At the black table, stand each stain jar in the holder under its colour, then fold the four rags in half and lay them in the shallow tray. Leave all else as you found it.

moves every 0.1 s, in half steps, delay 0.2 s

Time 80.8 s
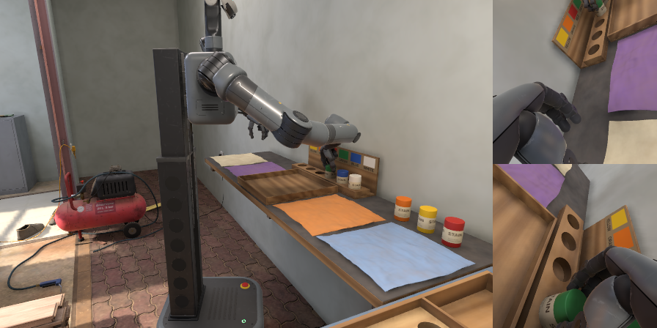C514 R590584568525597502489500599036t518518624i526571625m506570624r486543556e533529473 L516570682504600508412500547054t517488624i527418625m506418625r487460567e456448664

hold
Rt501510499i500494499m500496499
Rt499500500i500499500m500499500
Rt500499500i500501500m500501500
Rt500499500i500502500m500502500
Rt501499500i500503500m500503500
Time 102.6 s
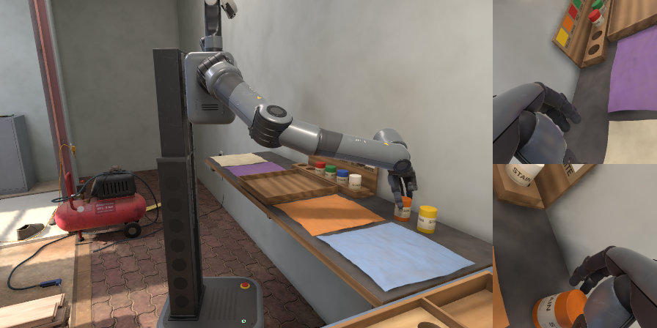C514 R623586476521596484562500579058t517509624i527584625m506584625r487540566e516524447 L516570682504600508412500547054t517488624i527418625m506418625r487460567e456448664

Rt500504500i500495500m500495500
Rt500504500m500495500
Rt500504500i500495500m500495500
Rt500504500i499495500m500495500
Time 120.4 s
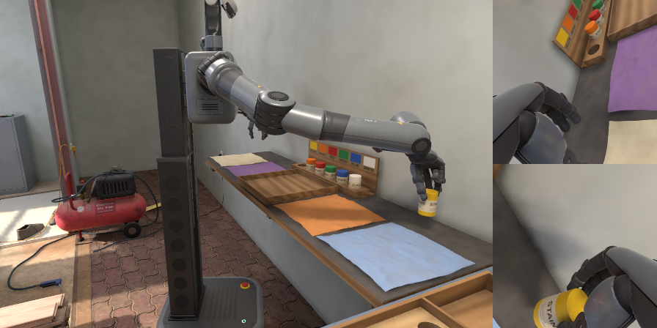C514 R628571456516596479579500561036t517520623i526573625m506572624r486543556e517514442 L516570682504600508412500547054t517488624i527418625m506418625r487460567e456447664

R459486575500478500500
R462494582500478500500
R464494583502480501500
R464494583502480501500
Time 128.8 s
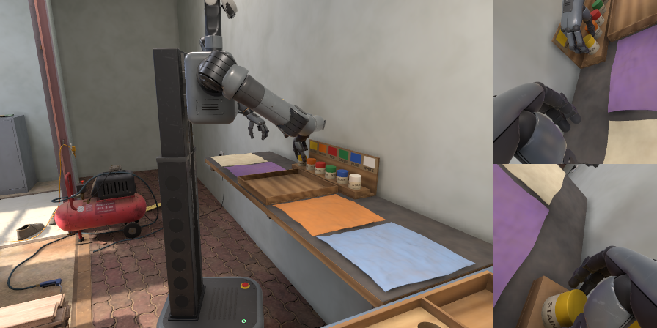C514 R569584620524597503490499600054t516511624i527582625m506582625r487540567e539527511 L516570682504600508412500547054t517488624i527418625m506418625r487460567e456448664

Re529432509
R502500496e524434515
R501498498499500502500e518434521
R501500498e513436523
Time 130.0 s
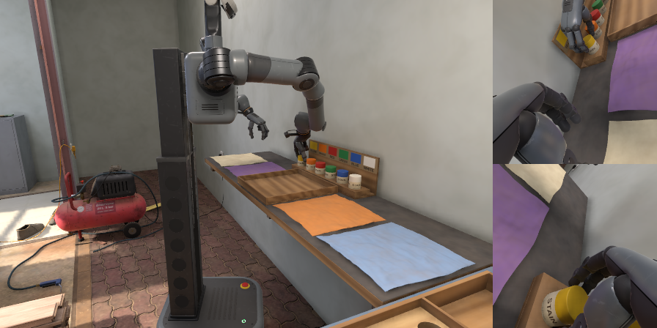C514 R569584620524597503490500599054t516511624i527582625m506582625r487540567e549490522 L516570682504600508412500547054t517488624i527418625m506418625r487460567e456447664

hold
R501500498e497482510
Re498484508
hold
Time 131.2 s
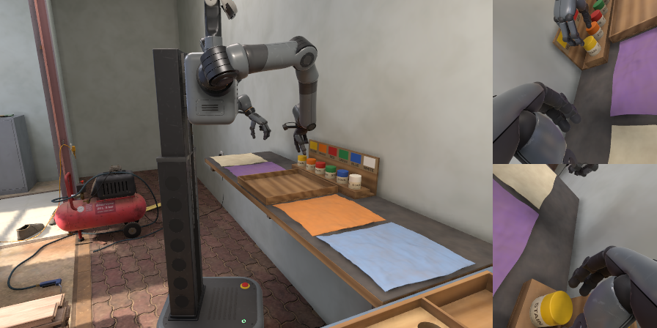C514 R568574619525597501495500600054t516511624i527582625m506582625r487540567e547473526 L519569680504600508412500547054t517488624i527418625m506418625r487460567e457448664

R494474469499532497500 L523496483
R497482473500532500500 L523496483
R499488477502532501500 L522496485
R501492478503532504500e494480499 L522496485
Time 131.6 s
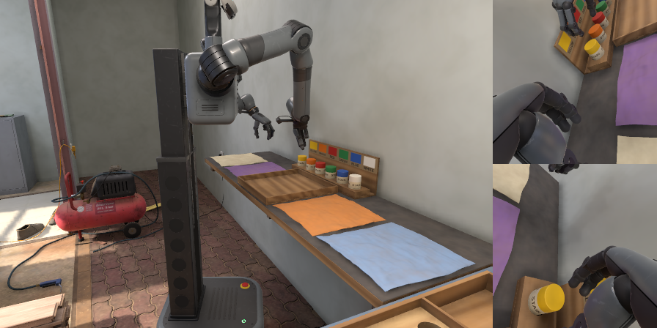C514 R566568613525597495519500598054t516511624i527582625m506582625r487540567e543459528 L524569677504600508412500547054t517488624i527418625m506418625r487460567e457448664

R501492478503530504500e501490489 L522496485
R501492478503530504500e504494484 L523496483
R501494478504532505500e507500483 L523496483500498500500
R503494479504532505500e512504479 L520496484497498501500
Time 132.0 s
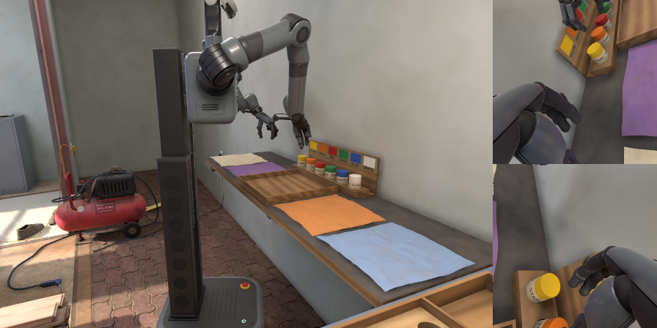C514 R566566608521597492542499591054t516511624i527582625m506582625r487540567e541454527 L529568674504600508412500547054t517488624i527418625m506418625r487460567e458448665

R502494480503530504500e512510477 L521498482496496500500
R502494480503530504500e512512477 L521498482497496501500
R502496480504532505500 L520496484496496503500
R504496480504532505500 L520496484496496503500
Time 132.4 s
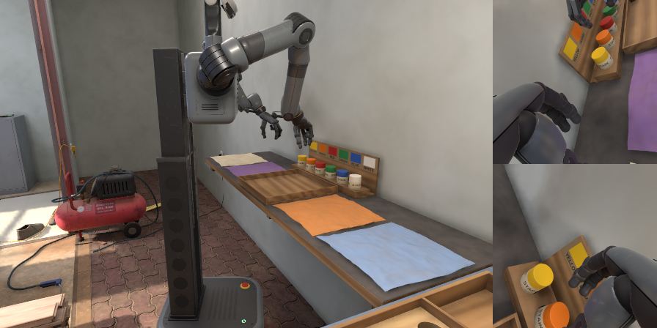C514 R566564603515598490562498578054t516511624i527582625m506582625r487540567e544455522 L533567670503600506411500545054t517488624i527418625m506418625r487460567e459449666

R504498480503530504500 L521496482497496501500
R503496481503530504500 L521496482496496500500
R503496481503532504500 L520496484495496502500
R506498481503532504500e497494501 L519496481496496503500
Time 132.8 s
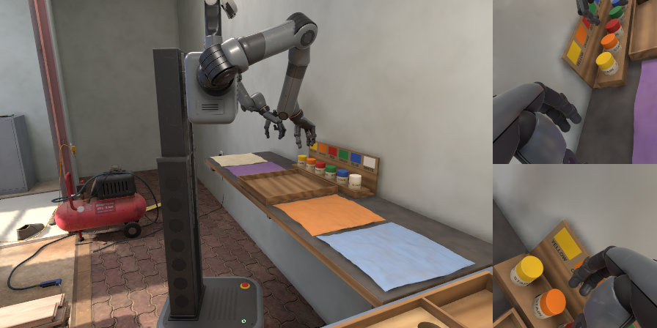C514 R567564599509599490579499561054t516511624i527582625m506582625r487540567e545456519 L538566666502600504410500543054t517488624i527418625m506418625r487460567e461450668

R508498481505530503500e497496501 L519498483497496501500
R505498487504522502500e501500498 L514498487497496501500
R502500492501514503500e501500498 L509496491
R502500496 L505498496
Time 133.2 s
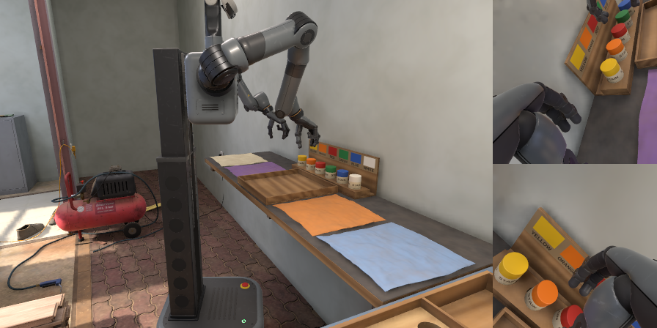C514 R568563595504600492591500541054t516511624i527582625m506582625r487540567e545455519 L542566662500600501408500540054t517488624i527418625m506418625r487460567e464451669

hold
hold
hold
B498500496
B492500485
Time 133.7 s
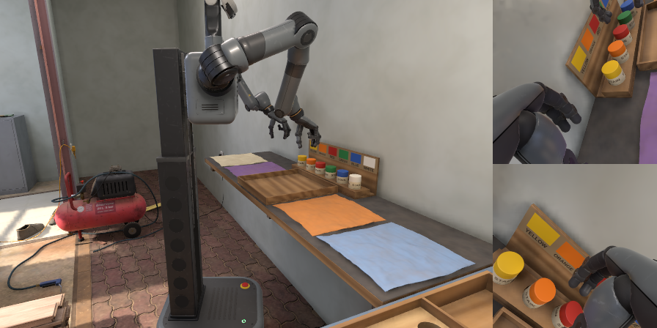C514 R568563594503600492593501538054t516511624i527582625m506582625r487540567e545456519 L543566661500600500408500539054t517488624i527418625m506418625r487460567e464451669

B483500468
L496498498 B474501451
R494496494 L496496495 B468502439
B464502433
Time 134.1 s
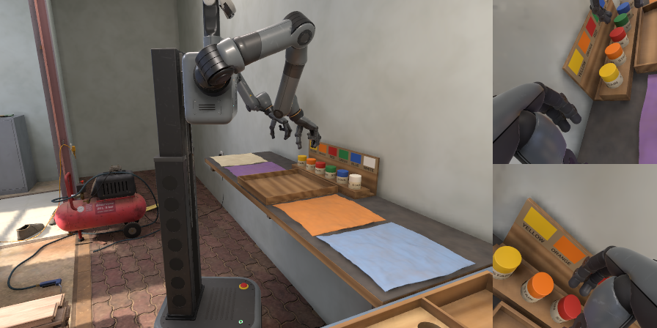C514 R567564590502600491594501534054t516511624i527582625m506582625r487540567e540456515 L545566658500600500410500543054t517488624i527418625m506418625r487460567e465451669

B462502432
B463502434
B467502438
B472502449
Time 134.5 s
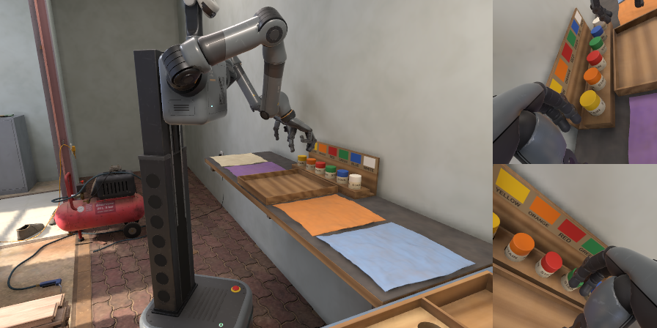C514 R556563569501600491599501515054t516511624i527582625m506582625r487540567e515455502 L547566641500600501420500560054t517488624i527418625m506418625r487460567e472451667

B479501463
B488501480
R504502502 L504502502 B494501494
R505502503 L503502504 B487501501
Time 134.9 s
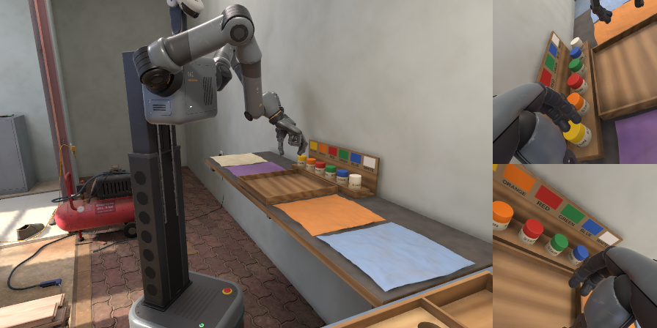C514 R544563554500600491600500499054t516511624i527582625m506582625r487540567e494456495 L547565626500600500431500572054t517488624i527418625m506418625r487460567e478451665

L501502503 B472500502
B459500502
B454500501
B457500501
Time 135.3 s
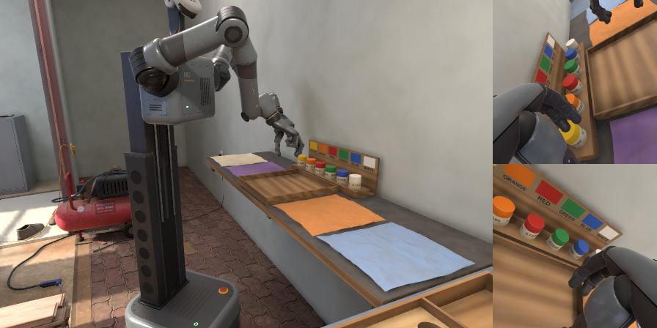C514 R540564556498600492600502497054t516511624i527582625m506582625r487540567e487456497 L544567628499600501432499573054t517488624i527418625m506418625r487460567e473451667

R500500500 B469500501
B486500501
B498500504
B501500513
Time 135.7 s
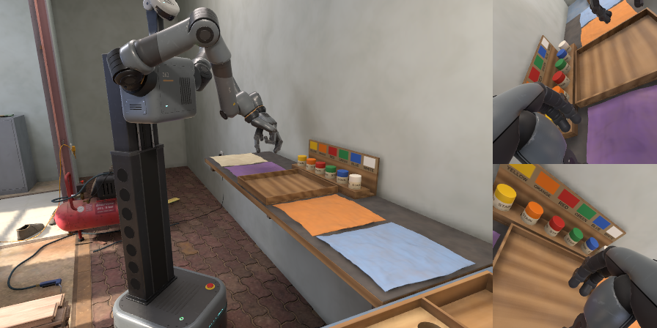C514 R520562565500600491600500498054t516511624i527582625m506582625r487540567e471456505 L524565637501600500431501573054t517488624i527418625m506418625r487460567e456451675

B499500525
L490496506 B497500537
R491496509 B495500547
L497500505 B494500556
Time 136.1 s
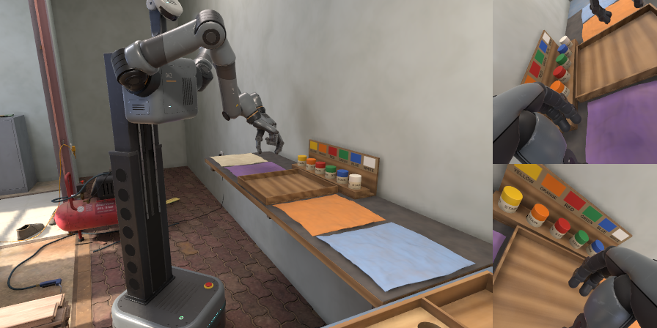C514 R523564568499600492600501501054t516511624i527582625m506582625r487540567e472456507 L524566640500600501429499570054t517488624i527418625m506418625r487460567e452451677

B495500563
L503500499500498500500 B495500569
B494500574
R497498501 B493500578
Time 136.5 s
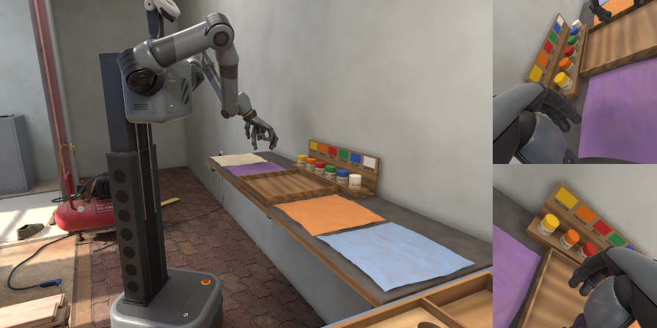C514 R518563589501600491598501518054t516511624i527582625m506582625r487540567e480456520 L507566660500600500418500558054t517488624i527418625m506418625r487460567e432451683

B493500580
R497498501 B493500580
B493500578
B494500574
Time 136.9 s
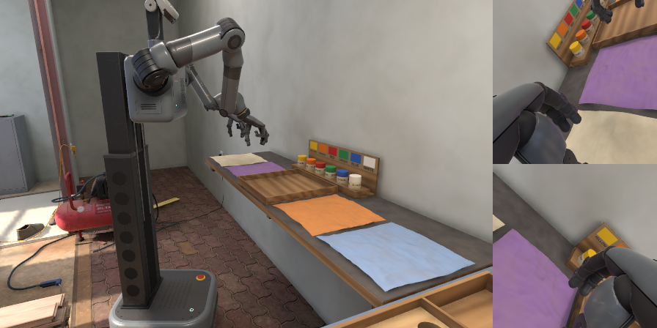C514 R509563615503600492592501540054t516511624i527582625m506582625r487540567e487456539 L482566682500600500407500537054t517488624i527418625m506418625r487460567e403451687

B495500569
B495500563
B495500555
R501500498 L501500498 B496500545
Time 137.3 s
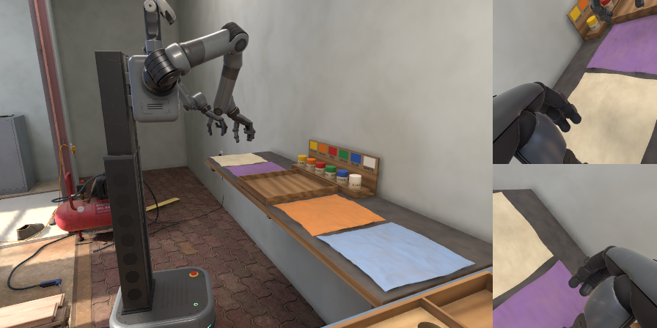C514 R494563638505600493581501559054t516511624i527582625m506582625r487540567e490456559 L453566697500600500401500515054t517488624i527418625m506418625r487460567e375451685

B497500535
B497500524
R504500497 L504500497 B498500513
L504500497500502500500
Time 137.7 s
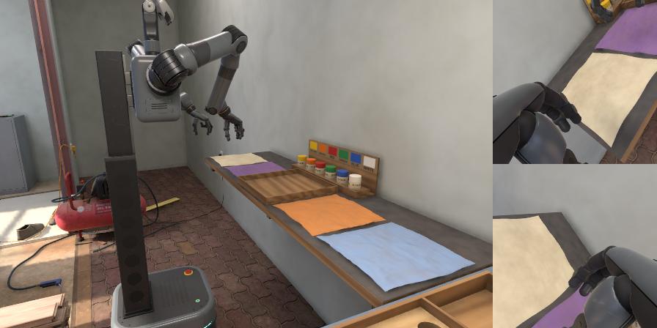C514 R482563651506600493571501570054t516511624i527582625m506582625r487540567e489456572 L432566703500600500400500500054t517488624i527418625m506418625r487460567e357451680

hold
hold
hold
hold
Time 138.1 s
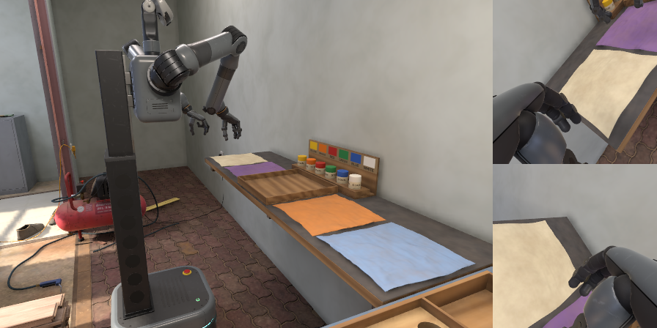C514 R480563652506600493570501572054t516511624i527582625m506582625r487540567e489456574 L429566704500600500400500499054t517488624i527418625m506418625r487460567e354451679

hold
R505504503500504500500 L515502501500496500500
R510508508502508501500 L533506502500492500500
R515516510504512502500 L551512503500490500500
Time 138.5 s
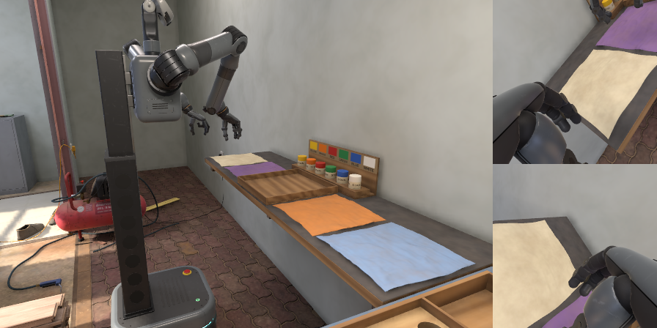C514 R480563652506600494570501572054t516511624i527582625m506582625r487540567e489456574 L430566704500600500400500499054t517488624i527418625m506418625r487460567e354451679

R519522515504516502500 L564516503500486500500
R521526516504518502500 L568520505500484500500
R521524516505518503500 L566520504500486500500
R519528515505516503500e507540508 L565522502500486500500e540542540
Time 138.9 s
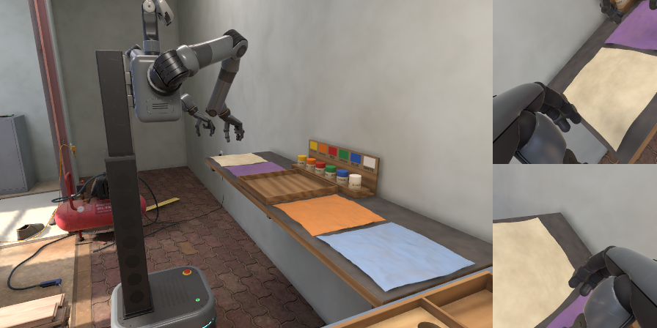C514 R483567654504600495576500565054t516511624i527582625m506582625r487540567e489460576 L440569704500600500400500491054t517488624i527418625m506418625r487460567e355459684

R521532516504518502500e511552504 L565526502500484500500e560526544
R521534516504518502500e510554508 L565528502501484498500
R521536516504518502500e500546512 L565530502499484497500
R521536516504516500500e494540515 L563534502498484499500
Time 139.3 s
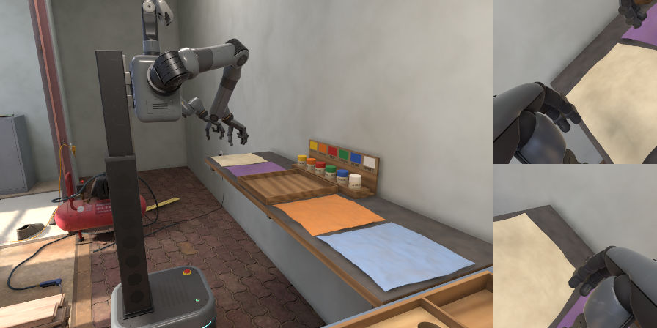C514 R487573658501600497584500554054t516511624i527582625m506582625r487540567e491469577 L454574705499600500402499480054t517488624i527418625m506418625r487460567e363468693

R519538515503514499500e491540516 L562536500498486499500e568528526
R518540517503512499500e494550511 L562538500498488499500e564538521
R516544516502510501500e497562505 L553542499500488500500
R512534511500508500500e495550504 L543532501501492498500
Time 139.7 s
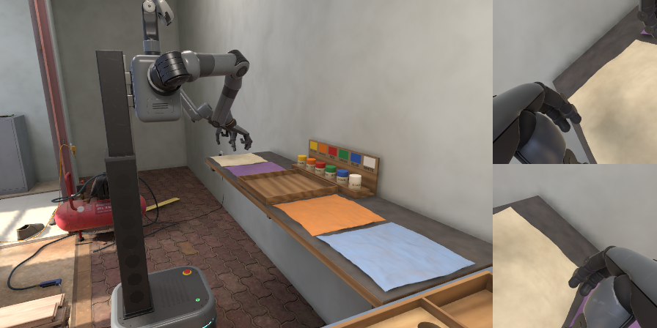C514 R492581662500600500590500543054t516511624i527582625m506582625r487540567e490478580 L468582706500600500405500469054t517488624i527418625m506418625r487460567e381472700

R509522505 L526522498501496498500
R505510503501502498500 L510508499
L501502498500498500500
R498498499
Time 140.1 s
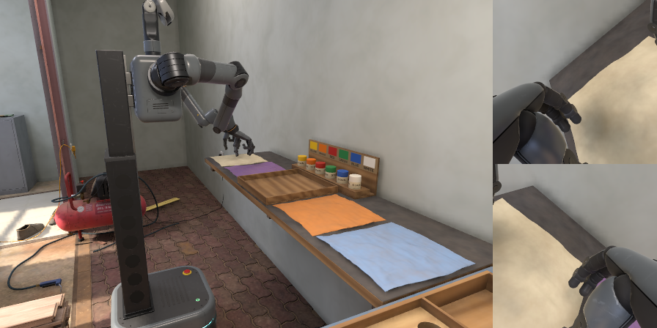C514 R495588665500600500593500538054t516511624i527582625m506582625r487540567e489488581 L478589706500600500407500463054t517488624i527418625m506418625r487460567e391478703

hold
L500500500
R500502500 L500504500
R500506500 L499506502
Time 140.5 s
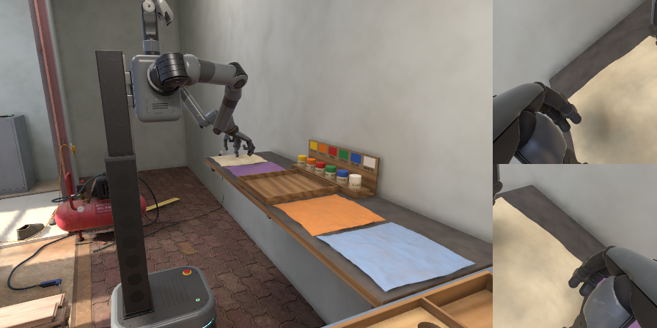C514 R495589665500600500593500537054t516511624i527582625m506582625r487540567e489489582 L478589706500600500407500462054t517488624i527418625m506418625r487460567e392479703

R500512500 L498512499
R500514500 L500516500
R500516500 L502516501
R502516501e500520496 L500516500
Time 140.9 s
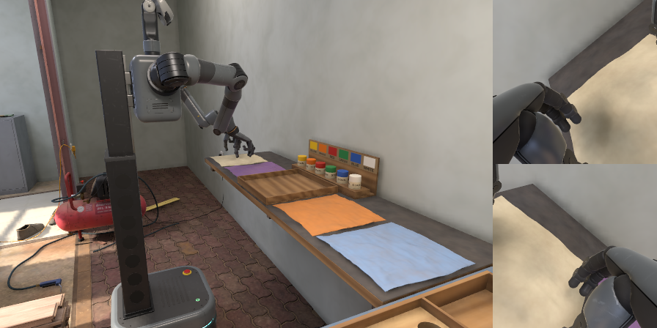C514 R495590665500600500593500537054t516511624i527582625m506582625r487540567e489490582 L478591706500600500407500462054t517488624i527418625m506418625r487460567e392480703

R500516500e502524492 L500516500
R501516498e503524490 L500518500
R500516500e501526494 L501516498
R500516500e500526496 L500516500
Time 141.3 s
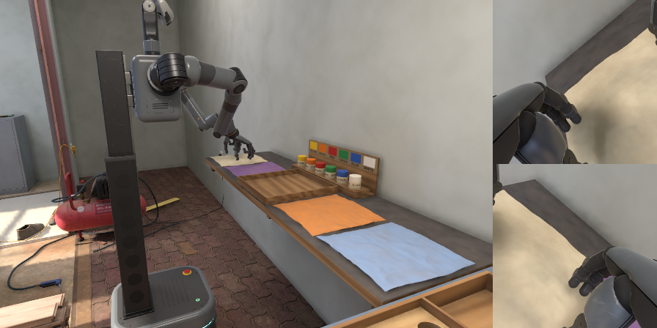C514 R496594665500600500593500537054t516511624i527582625m506582625r487540567e488494581 L478595706500600500407500463054t517488624i527418625m506418625r487460567e393483703

R500512500e500524496 L500512500
R500508500e501520494 L500508500
hold
L500500500
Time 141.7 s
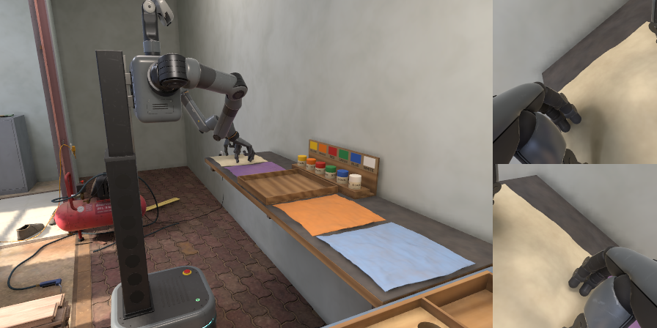C514 R496597665500600500593500537054t516511624i527582625m506582625r487540567e489500580 L478598706500600500407500462054t517488624i527418625m506418625r487460567e394485704

hold
hold
R500502500 L500502500
R500504500 L500504500
R498504499 L501504498
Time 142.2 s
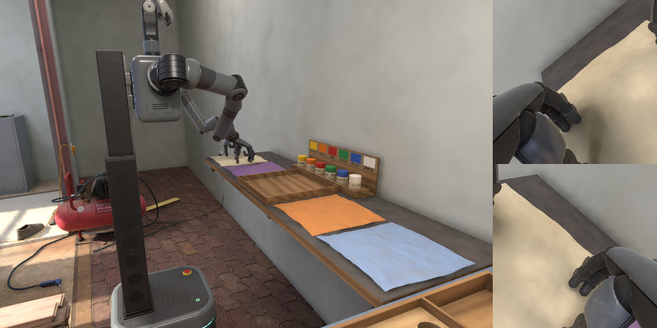C514 R496598665500600500593500537054t516511624i527582625m506582625r487540567e489501579 L478599706500600500407500463054t517488624i527418625m506418625r487460567e394486704

hold
Rt501500500
hold
R500502500t501502500i500497500m500497500 Lt500498500i500502500m500503500
Rt500505500i500495500m500495500 L498502499t500495500i500505500m500505500
R500504500m500495500 L500504500m500505500
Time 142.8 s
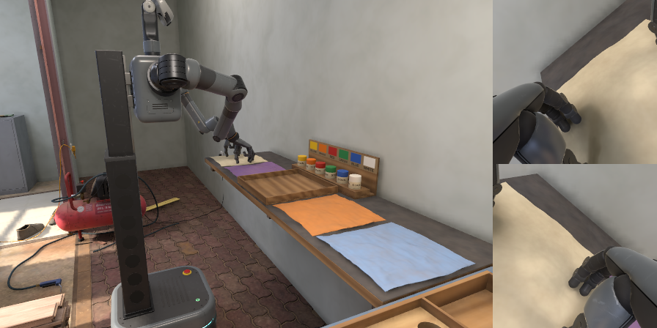C514 R496598665500600500593500537053t517512624i527582625m506582625r487540567e489501579 L478599706500600500407500463054t517488624i527418625m506418625r487460567e394487704

Ri500495500m500495500 Li500505500m500505500
Ri500495500m500495500 Li499506500m500506500
Rt501505500i500495500m500495500 Li499506500m500506500
Ri500495500m500495500 Lt500495500i499507500m500506500
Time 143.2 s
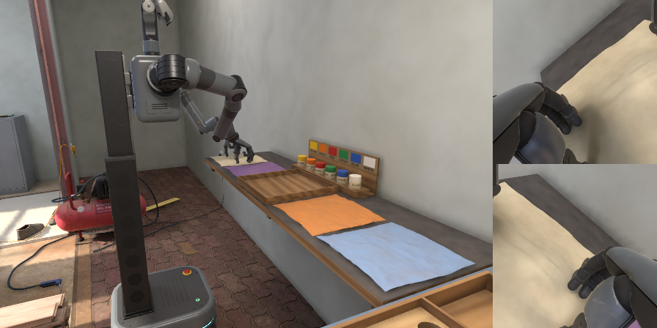C514 R495598665500600500593500537047t516513624i526577625m506577625r487540567e488502579 L478599706500600500407500463047t516487624i526423625m506423625r487460567e395487704

Ri499494500m500495500 Li499507499m500506499
Rt501506500m500494500 Lt500495499i499507499m500506499
Rt500506500i499494500m500494500 Lt501494500i499507500m500506500
Rt500506500i499493500m500494500 Lt501494500m500505500
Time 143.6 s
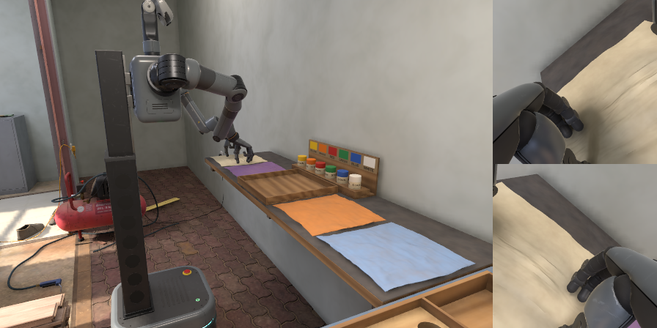C514 R496598665500600500593500537041t516514624i526573625m506571625r487540567e489502579 L478599706500600500407500463039t516486624i525432625m506429625r487460567e395487704

Rt500507500i499493500m500494500 Lt501494500i500505500m500505500
Rt500507500i500496499m500494500 Lt500493500i499507500m500506500
Rt500507500m500494500 Lt500497499i499507499m500505500
Rt500508500m500494500 Li499507499m500505500
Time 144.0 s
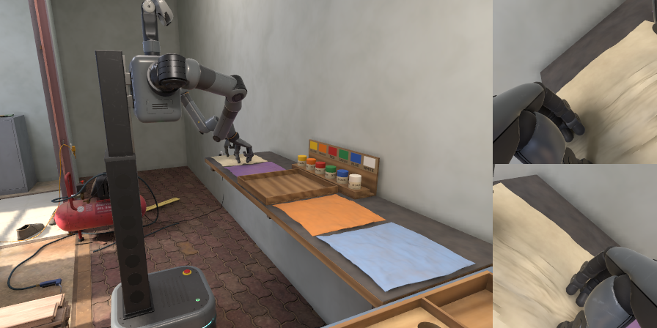C514 R496598665501600500593499537030t516520624i526570626m506563625r487540567e489502579 L478599706500600500407500463031t516484624i525437625m506436625r487460567e395487704

Rt501508500m500494500 Li499508499m500505500
Rt501509499m500494500 Lm500505500
Rt501504499m500494500 Li500501499m500505500
Rm500494500 Lm500506500
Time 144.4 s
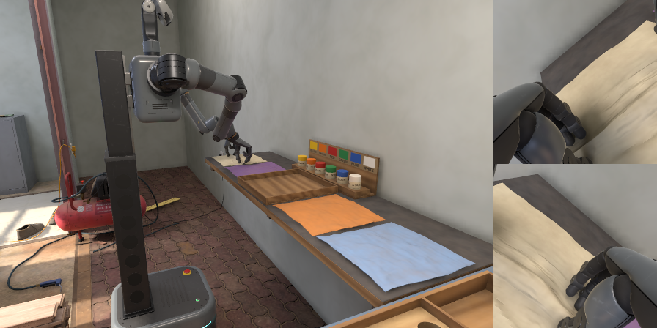C514 R495598665500600500593500537022t516523625i525567625m506556625r487540567e489501579 L478599706501600500407501463022t516480623i524443625m506442625r487460567e395487704

Rm500494499 Lm500506500
Rt501510498i500498499m500498498 Lt500498500m500501499
R503504499t501516497i500495499m500497497r500500497 Lt501491500i500504500m500503498r500500499
Rt502522495i499493499m500496497 Lt501485498i499507498m500505496r500500497
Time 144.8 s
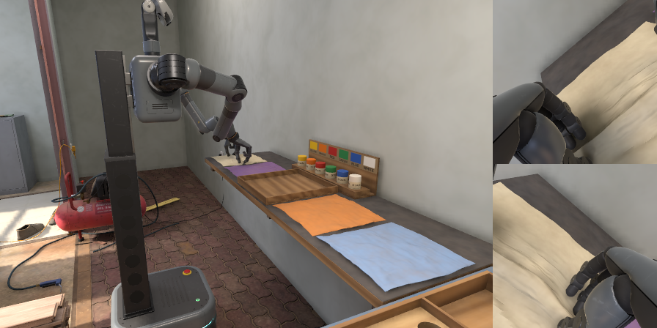C514 R495598665500600500593500537019t516523624i525567625m506549625r487540567e489501579 L478599706501600500407501463019t516480623i524443624m506446626r487460567e395487704

Rt502518495i500494499r500500497 Lt501482496i499509497m500508496
Ri500495499m500496498r500500497 Lt501485496i499510497m500508497r500500497
Rt501509497m500495498r500500497 Lt501491498m500505499r500500497
Ri500497499r500500497 Lr500500497
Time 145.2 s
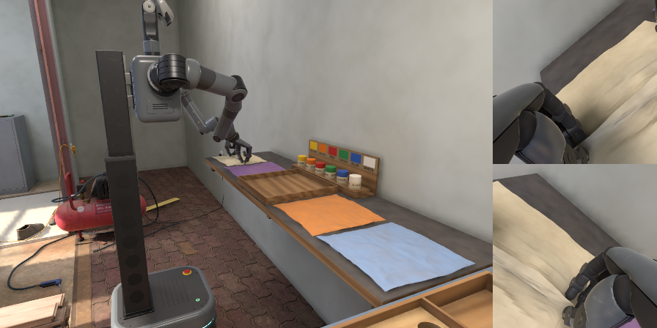C514 R496598665500600500593500537000t518538621i525561624m506548623r487540564e489502579 L478600706500600500407500463000t517467621i524450623m506452622r487460564e394487704

Rm500494498r500500497 L500500500t501490498i499506499m500505499r500500497
Rt500508498i500498500m500493497 Lt501489497i499507498m500506498r500500497
R500500500r500501497 L500500500
R500494500t500509497 L500494500t501487496i499508497m500507497r500499497
